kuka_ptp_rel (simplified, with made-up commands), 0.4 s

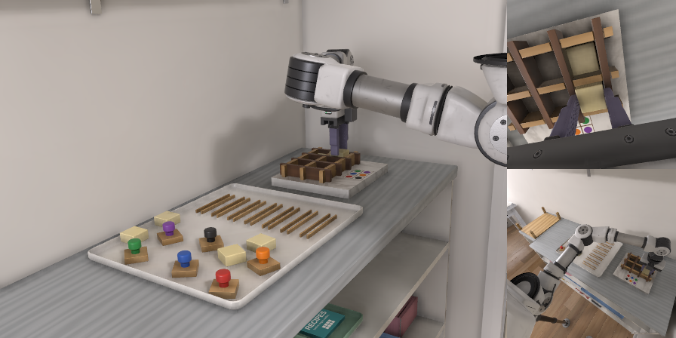R joints -1 101 94 83 79 87 -76, 683 -380 67, 0 0 -100, -9 -100 0, 37. Torso joints 607. Base. Camera 168 886 435, 50 -81 -29, -86 -51 -6

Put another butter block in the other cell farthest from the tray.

PTP_REL {A1 -0.02, A2 -0.01, A3 0.06, A4 0.07, A5 -0.01, A6 -0.06, A7 -0.53}
GRIP(50.4)
